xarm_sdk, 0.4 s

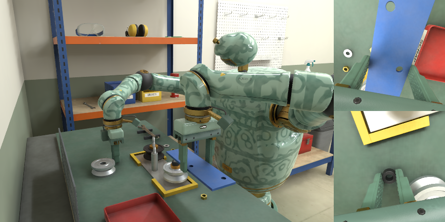R 594 -124 38, -1 2 -100, 7 100 2, 23. L 482 237 149, 0 1 -100, 100 -2 0, 66. Base. Camera 822 716 446, -45 -85 -26, -88 47 0
right.set_servo_cartesian([594.2, -124.4, 37.5, 179.1, -0.8, 176.3])
right.set_gripper_position(177)
left.set_servo_cartesian([482.4, 237.0, 149.0, -179.9, -0.3, 88.8])
left.set_gripper_position(510)
base.move(0.0, 0.0, 0.0)

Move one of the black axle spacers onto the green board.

right.set_servo_cartesian([593.7, -124.0, 38.6, 179.0, -0.9, 176.3])
right.set_gripper_position(309)
left.set_servo_cartesian([482.3, 236.8, 151.2, -179.9, -0.3, 88.8])
left.set_gripper_position(429)
